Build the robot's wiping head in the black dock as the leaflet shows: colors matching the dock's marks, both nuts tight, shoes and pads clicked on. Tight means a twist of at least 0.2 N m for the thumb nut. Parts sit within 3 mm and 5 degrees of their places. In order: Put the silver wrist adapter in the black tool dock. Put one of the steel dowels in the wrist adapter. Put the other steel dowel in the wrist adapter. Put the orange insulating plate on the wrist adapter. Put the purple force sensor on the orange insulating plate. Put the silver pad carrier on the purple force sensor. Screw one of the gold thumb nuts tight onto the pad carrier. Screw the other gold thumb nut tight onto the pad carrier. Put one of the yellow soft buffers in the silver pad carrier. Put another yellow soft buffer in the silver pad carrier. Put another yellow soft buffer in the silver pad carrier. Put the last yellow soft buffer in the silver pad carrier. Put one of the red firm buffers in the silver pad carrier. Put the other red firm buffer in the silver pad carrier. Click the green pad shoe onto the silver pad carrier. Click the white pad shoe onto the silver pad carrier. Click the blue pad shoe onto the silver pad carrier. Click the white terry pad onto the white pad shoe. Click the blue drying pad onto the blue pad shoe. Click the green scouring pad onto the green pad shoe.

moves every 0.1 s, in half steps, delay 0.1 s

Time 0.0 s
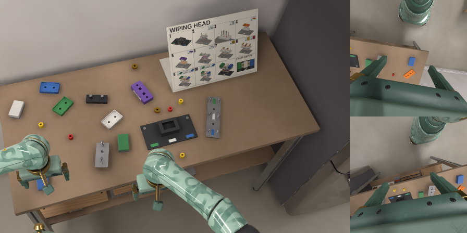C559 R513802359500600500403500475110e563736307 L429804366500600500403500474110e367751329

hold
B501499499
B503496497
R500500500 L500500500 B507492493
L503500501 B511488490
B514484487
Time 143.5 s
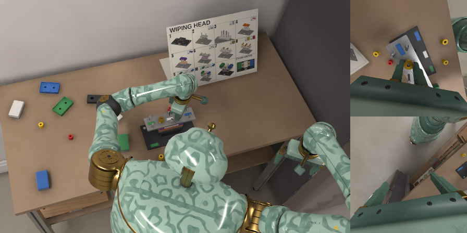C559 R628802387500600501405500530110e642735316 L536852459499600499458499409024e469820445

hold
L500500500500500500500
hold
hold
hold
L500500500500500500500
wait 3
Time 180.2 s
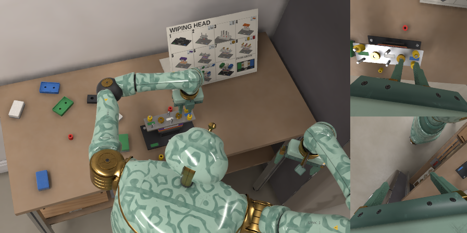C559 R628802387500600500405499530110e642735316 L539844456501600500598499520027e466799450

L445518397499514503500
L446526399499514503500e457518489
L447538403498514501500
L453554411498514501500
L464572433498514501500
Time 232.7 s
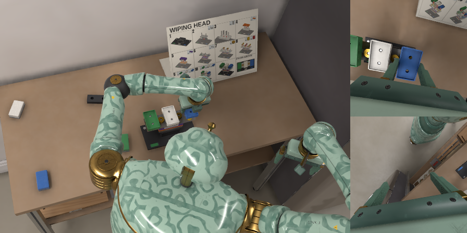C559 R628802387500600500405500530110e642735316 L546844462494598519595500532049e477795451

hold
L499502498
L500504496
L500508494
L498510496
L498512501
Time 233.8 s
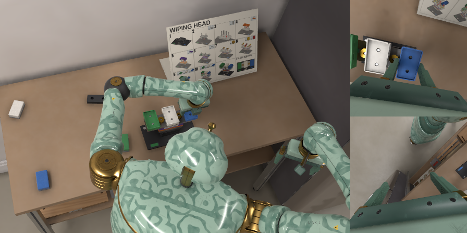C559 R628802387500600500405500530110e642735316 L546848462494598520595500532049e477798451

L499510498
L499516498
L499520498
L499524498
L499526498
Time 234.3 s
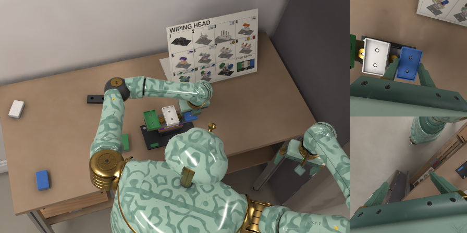C559 R628802387500600500405500530110e643735316 L546849462494598520595499532049e478799451

L498500501500500500500
L497498499
hold
hold
hold
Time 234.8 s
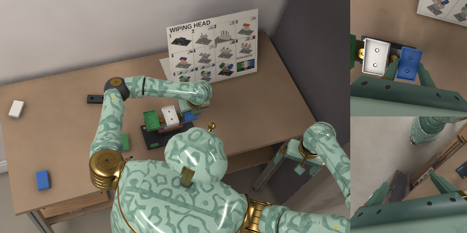C559 R628802387500600500405500530110e642735316 L546849462494598520595499532049e477798451

hold
L499500498499500503510
L499500498499500503509
L499496498
L497472499500500500500
L489448500500498500500
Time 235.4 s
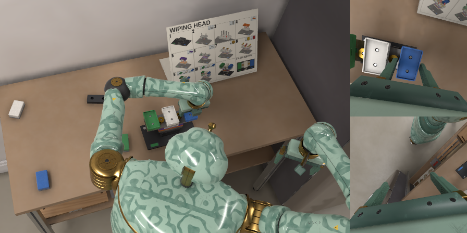C559 R628802387500600500405500530110e642735316 L546847462494598519595500532058e477797451

L453450502500494500500
L413470503497488499500
L386492505496484500500
L377506507496482500537
L377516505496482500500
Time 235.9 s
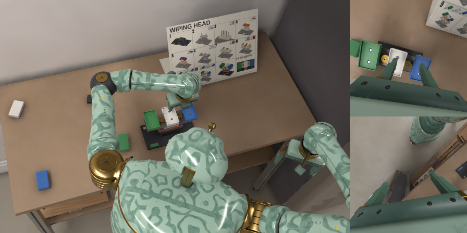C559 R628802387500600500405499530110e642735316 L528840463493598518592499540060e457791449

L379518504496480500500e389520461
L380518503496478500500
L379520504496478500500
L379520504496476500500
L380518503496476500500
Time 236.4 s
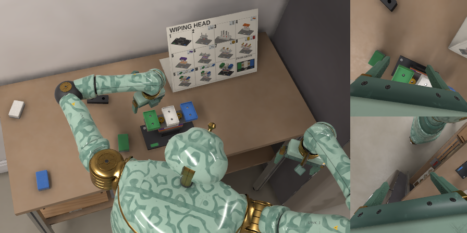C559 R628802387500600500405499530110e642735316 L497845464492599513583499556095e429795436

L381518505497476497500
L381518505497476497500
L383518504497474497500
L386516505497474499500
L384516506497474499500
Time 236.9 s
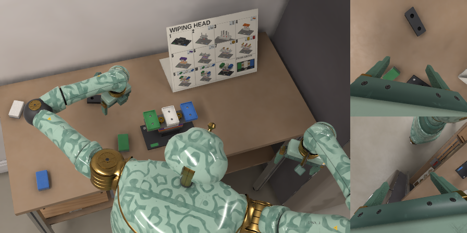C559 R628802387500600500405499530110e642735316 L466850465492599508568499573095e411794417

L383516504497476497500
L383516504497476497500
L386516505497476497500
L386518505497476497500
L384518506498476496500
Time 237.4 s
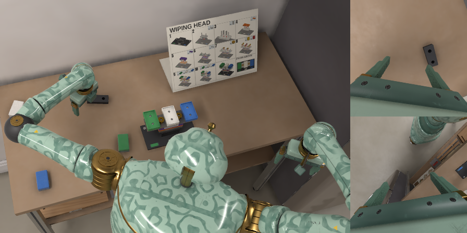C559 R628802387500600500405499530110e642735316 L436854466494600503550500586095e403791402

L383516504499476498500
L383516504499476498500
L384516506499478498500
L382518507498480496500
L382518507499480498500
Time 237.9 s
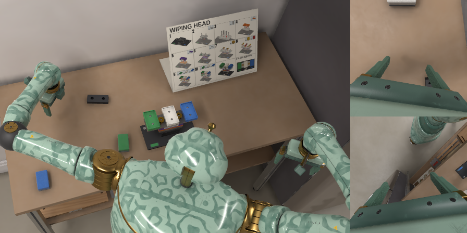C559 R628802387500600500405499530110e642735316 L405859468497600500531501595095e401790397

L384518506499480498500
L386518507499482498500
L393516507499486498500
L415512504502490499500
L441510504503492501500
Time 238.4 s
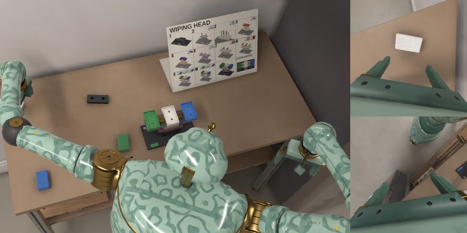C559 R628802387500600500405500530110e642735316 L374863469501600499516501599095e405794406

L469506504501496502500
L491502504
hold
hold
hold
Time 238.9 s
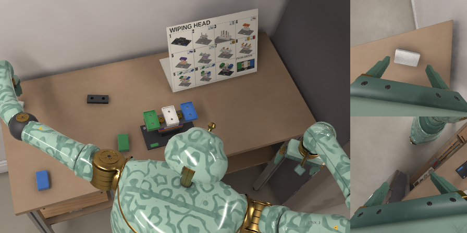C559 R628802387500600500405500530110e642735316 L370864470500600499514501599095e406796409

hold
L500520494500498500500
L497540488
L498548490502498499500
L498540496
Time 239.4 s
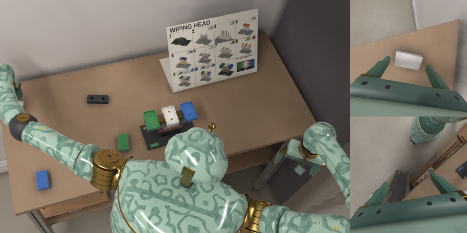C559 R628802387500600500405500530110e642735316 L370871468500600500513500599095e406797409

L500524500
hold
hold
L499498498500500500460
L499498498500500500460
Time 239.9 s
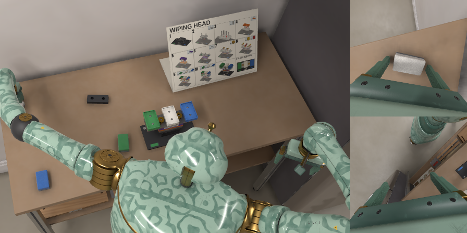C559 R628802387500600500405500530110e642735316 L370874468500600500513500599081e407798409

L500498500500500500460
L502500499500500500490
L502500499500500500490
L499498498500500500490
hold
hold
